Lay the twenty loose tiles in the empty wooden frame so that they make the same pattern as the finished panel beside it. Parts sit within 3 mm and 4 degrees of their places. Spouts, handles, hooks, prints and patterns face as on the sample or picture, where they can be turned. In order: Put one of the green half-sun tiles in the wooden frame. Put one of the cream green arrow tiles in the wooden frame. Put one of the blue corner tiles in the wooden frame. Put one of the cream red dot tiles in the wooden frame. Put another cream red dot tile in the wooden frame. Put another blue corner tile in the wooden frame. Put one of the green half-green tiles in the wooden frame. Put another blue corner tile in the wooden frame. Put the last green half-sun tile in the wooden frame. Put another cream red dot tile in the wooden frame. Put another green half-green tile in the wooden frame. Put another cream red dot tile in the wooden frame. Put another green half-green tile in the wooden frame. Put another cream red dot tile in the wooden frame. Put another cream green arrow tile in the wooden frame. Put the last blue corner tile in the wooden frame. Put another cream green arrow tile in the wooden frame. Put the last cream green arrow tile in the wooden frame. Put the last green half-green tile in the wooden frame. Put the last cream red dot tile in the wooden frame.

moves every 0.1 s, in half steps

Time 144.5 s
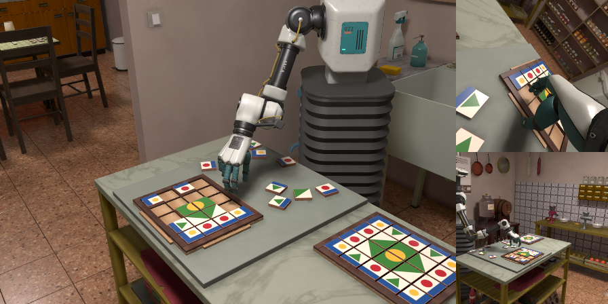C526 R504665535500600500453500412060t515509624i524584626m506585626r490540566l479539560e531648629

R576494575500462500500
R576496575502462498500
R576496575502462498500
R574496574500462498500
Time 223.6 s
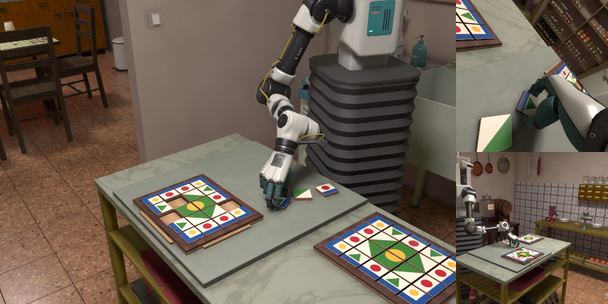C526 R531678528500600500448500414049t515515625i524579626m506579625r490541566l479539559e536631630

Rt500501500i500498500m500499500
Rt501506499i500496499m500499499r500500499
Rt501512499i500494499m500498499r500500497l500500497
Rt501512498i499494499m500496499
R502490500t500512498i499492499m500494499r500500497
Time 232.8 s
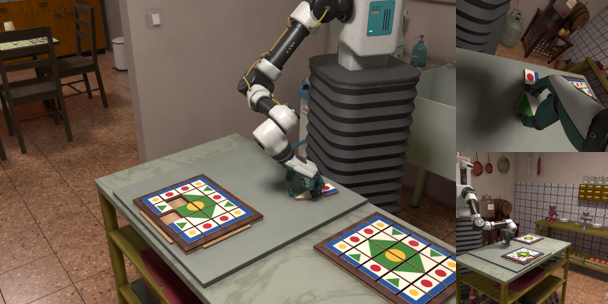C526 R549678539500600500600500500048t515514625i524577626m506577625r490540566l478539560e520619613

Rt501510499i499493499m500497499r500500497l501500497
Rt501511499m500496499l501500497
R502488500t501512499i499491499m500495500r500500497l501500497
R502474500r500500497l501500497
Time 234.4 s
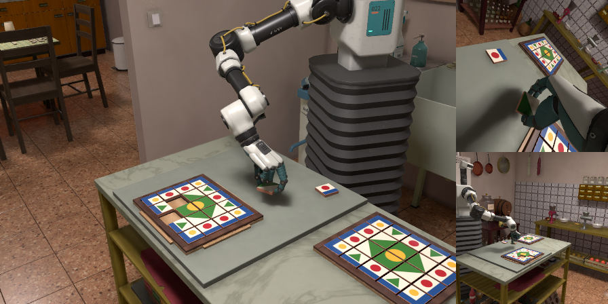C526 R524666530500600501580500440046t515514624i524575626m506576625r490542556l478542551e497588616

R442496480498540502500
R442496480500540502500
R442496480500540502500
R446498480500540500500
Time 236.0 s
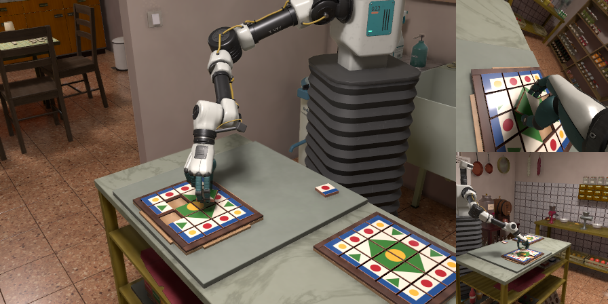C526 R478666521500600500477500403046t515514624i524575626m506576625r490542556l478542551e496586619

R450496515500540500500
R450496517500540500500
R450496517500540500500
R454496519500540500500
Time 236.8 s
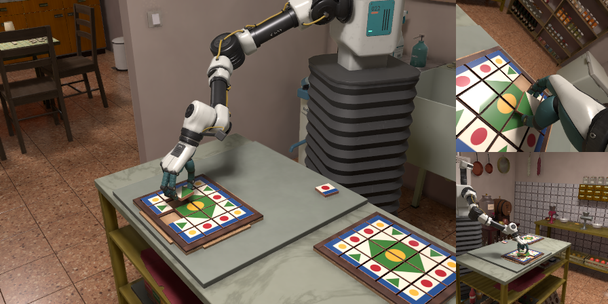C526 R460668527500600500430500429046t514515624i524575626m506576625r490542556l478542551e498590620

R483516510500530500500
R489514507500522502500
R493512505502516502500
R498506504502510500500
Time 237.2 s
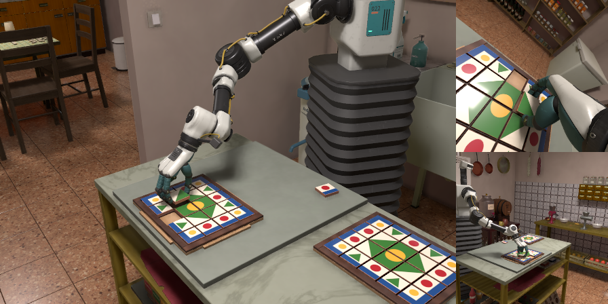C526 R457671529500600500421500439046t514515624i524575626m506576625r490543556l478542551e502598618

R500502502
R500498502500502502500
hold
hold
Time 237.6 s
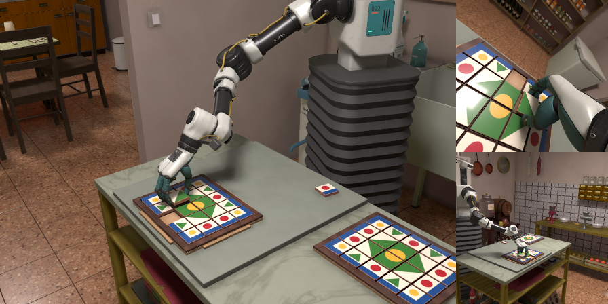C526 R457672529499600500419500441046t514515624i524575626m506576625r490543556l478542551e503600618

hold
R502500500500504500500
R502502498500506500500
R504504498
R502502500500502500500t502512499i500492499
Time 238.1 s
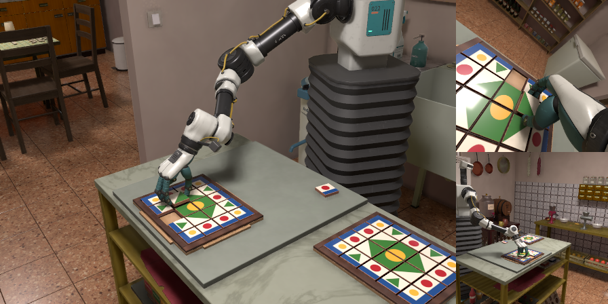C526 R457673528500600500418500443046t514515624i524575626m506576625r490543556l478542551e504602617

R502500502
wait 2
Rt501506499i500496499m500498499
Rt499500500i499500500m500499500
Rt500498500i500502500m500502500
Rt500496500i500504500m500505500
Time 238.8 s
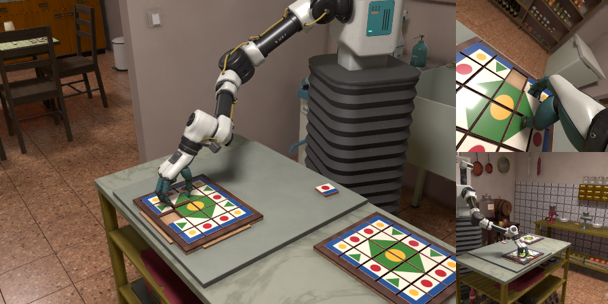C526 R457673528500600500417500444049t514512624i524576626m506577625r490543556l478542551e505602617

Rt500494500i500510500m500508500r500499502l500499501
Rt501496500m500506500r500497503l501497503
Rt501499500i500504500r500498506l500499504
Rl500499503
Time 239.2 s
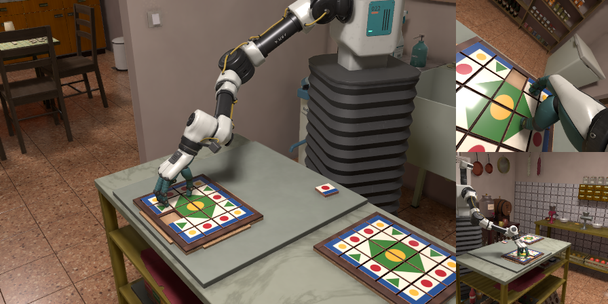C526 R457673529500600500417500444062t515508624i524585626m506584625r490540560l478540554e504602617

R502488500t500501500r500500503l501499505
R502474500r500500502l501499504
R508468501500496500500r500500502l501500504
R520474502500488500500r500500502l500500502
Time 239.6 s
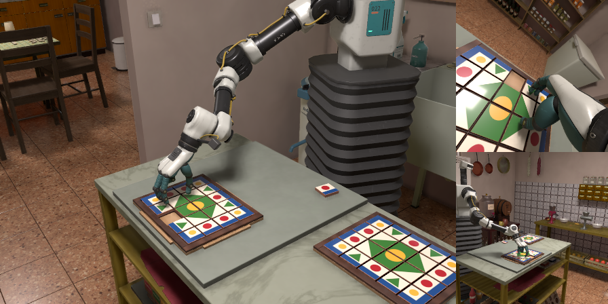C526 R457670528500600500418500443061t515509624i524585626m506584625r490540564l479539559e502599618

R538486502500478500500r500500502
R558492502500472500500
R580494503500468500500r500500501
R596496502500468500500
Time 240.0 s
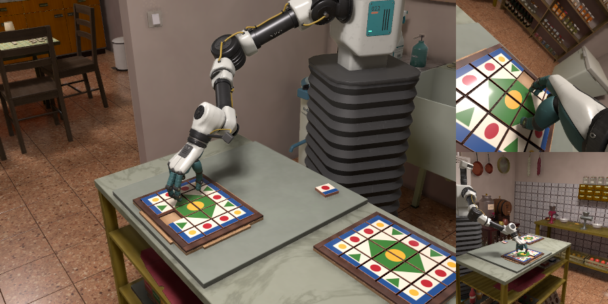C526 R467668529499600500429500430061t515509624i524585626m506584625r490540566l479539560e498591622

R608496504500468498500
R616496505500468498500
R620496505500466500500
R622498507500464500500
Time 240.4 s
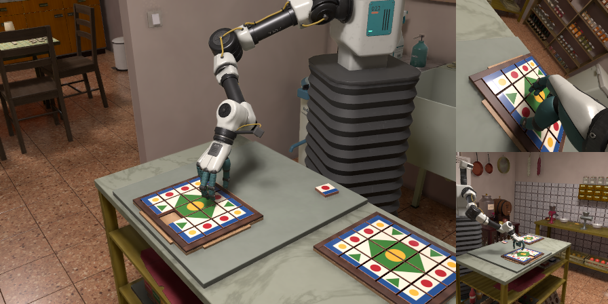C526 R490668529499600500447500415061t515509624i524585626m506584625r490540566l479539560e496588625

R620498509500464498500
R618498511500464498500
R615498513500464500500
R615498515500464500500
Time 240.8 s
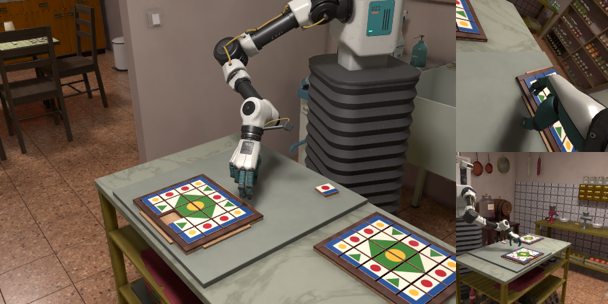C526 R513669531499600500470500405061t515509624i524585626m506584625r490540566l479539560e501598631

R613496516500464498500
R613498518500464498500
R612498522500462500500
R612498522500464500500
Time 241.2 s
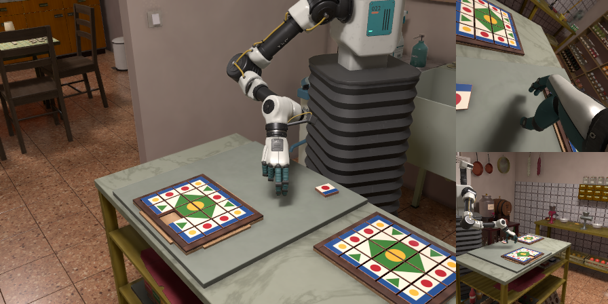C526 R536668535500600500494500400061t515509624i524585626m506584625r490540566l479539560e513614637

R606498524502464500500
R600498525502464500500
R586498521500464500500
R574498520500466500500
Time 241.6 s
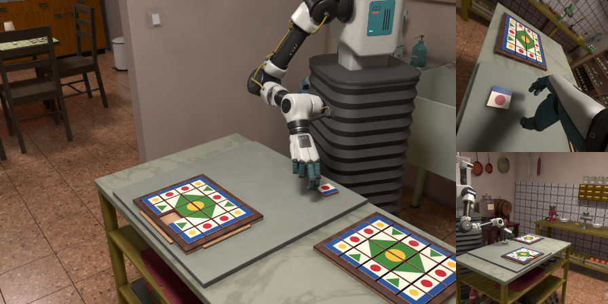C526 R555668540499600500519500402061t515509624i524585626m506584625r490540566l479539560e530627641

R565502517500468498500
R553510514500470498500
R539514510500476500500
R529516507500482500500
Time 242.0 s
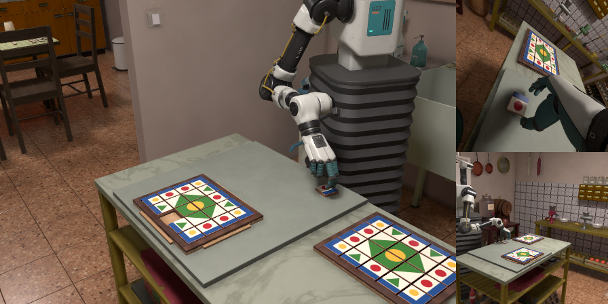C526 R566670543500600500538500408061t515509624i524585626m506584625r490540566l479539560e540632642

R522512504500488500500
R514510504500492500500
R508506501502496500500
R504502500502498500500
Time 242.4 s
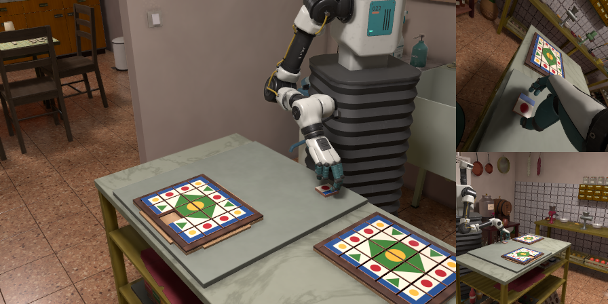C526 R569673544500600500544500410061t515509624i524585626m506584625r490540566l479539560e543633643

hold
hold
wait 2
R502500498
hold
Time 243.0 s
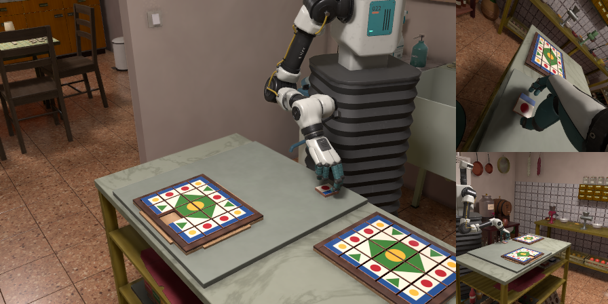C526 R569673544500600500544500410061t515509624i524585626m506584625r490540566l479539560e543633642

hold
hold
R502504498
R502512498
R502518498
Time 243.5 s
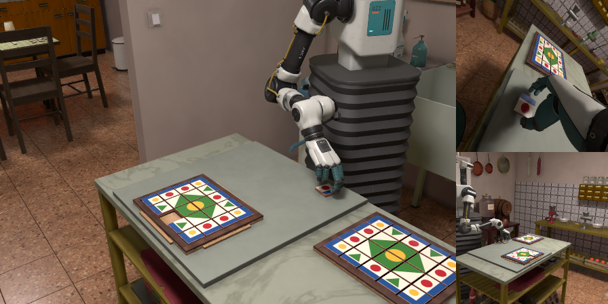C526 R569674544500600500545500410061t515509624i524585626m506584625r490540566l479539560e544634642

R502520500
R502516500
R504510500
hold
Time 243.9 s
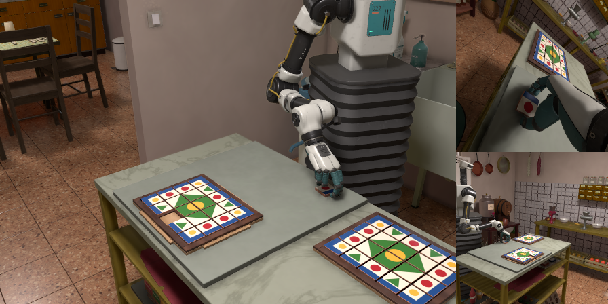C526 R569677544500600500544500410061t515509624i524585626m506584625r490540566l479539560e545634643

R502500498
Ri499500499
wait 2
Rt500505500i500494500m500495500
hold
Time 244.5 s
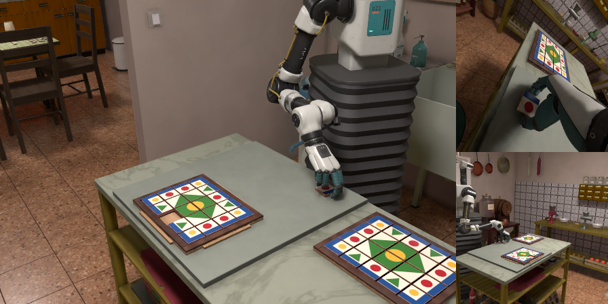C526 R569678544500600500544500410058t515510624i523583625m506584625r490540566l479539560e545634643

Rt500505500i500494500m500495500
Rt500504500i500495500m500495500
Rt500504500m500495500
Rt500501500i500500501m500501500
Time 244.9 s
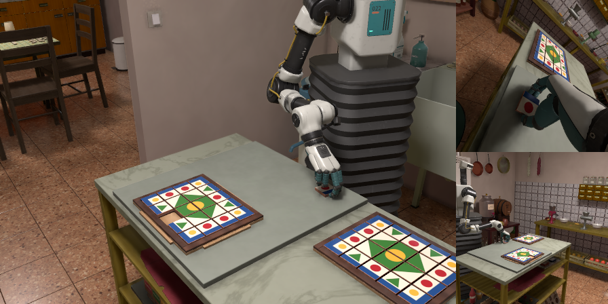C526 R569678544500600500544500410048t515514625i524577625m506577625r490540566l479539560e545634643

Rt500506499i500499500m500499500r500500499l500501499
Rt501511498i500496499m500497499r500500497l501500497
R502496500t501511499i500495499m500495499l501501497
R502482498t501511499i499493499m500494499r500500497
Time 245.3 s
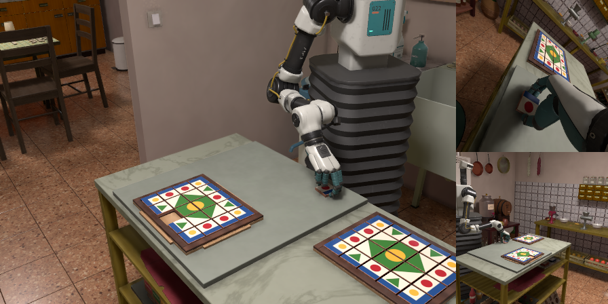C526 R569678544500600500544500410046t515516624i524577625m507578625r490540563l479540557e545634643

R500468498500502500500i499492499r500500497l501500498
R492458495500508500500l500500498
R479458494500516500500r500500497l500500498
R457464487500524500500
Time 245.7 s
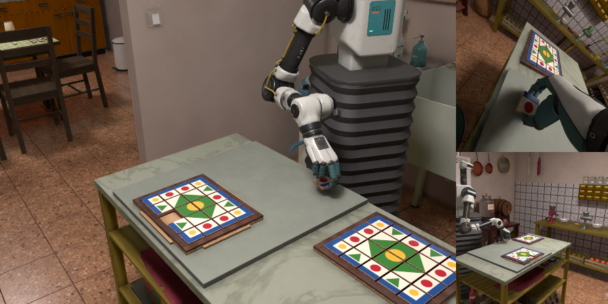C526 R565670543500600500538500407046t515516624i524577625m507577625r490540560l479540554e541633642

R438470479500532500500r500501497l500501498
R418476473500534500500
R407482470500534500500
R397488467500534500500r500501499l500501498
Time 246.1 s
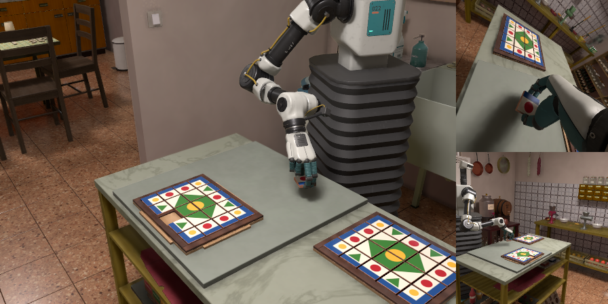C526 R548666538501600500515500401046t515516624i524577625m507577625r490541557l478541553e522621638

R391494466500534500500
R389496466500534502500
R385498463500534502500r499501499
R387496464500534502500
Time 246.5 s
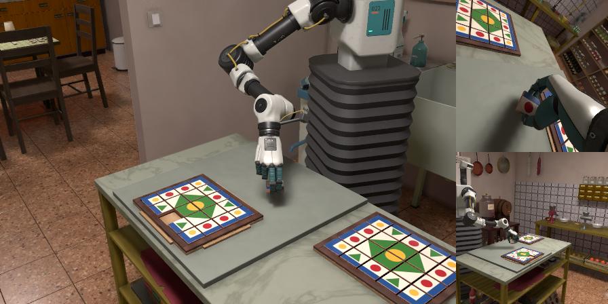C526 R528666532500600500495500400046t515516624i524577625m507577625r490542557l478542551e504603631

R387496464500534500500
R387496466500534500500
R387498466500534502500
R387498466500534502500
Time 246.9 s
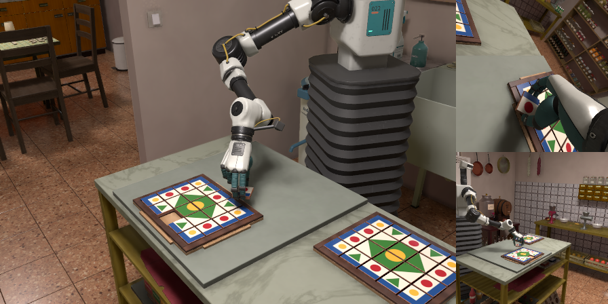C526 R505666524501600500472501404046t515516624i524577625m507577625r490542556l478542551e499594625

R387498466500534502500
R387496466500532502500
R389496466500532502500
R395496468500534502500
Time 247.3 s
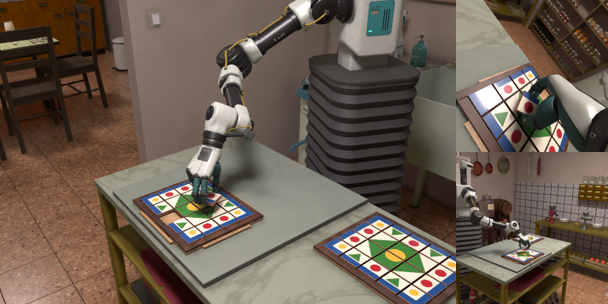C526 R478666517501600500448501415046t515516624i524577625m507577625r490542556l478542551e503599618

R405498471500534502500
R416502475500534502500
R432508478500532502500
R446514482500530502500
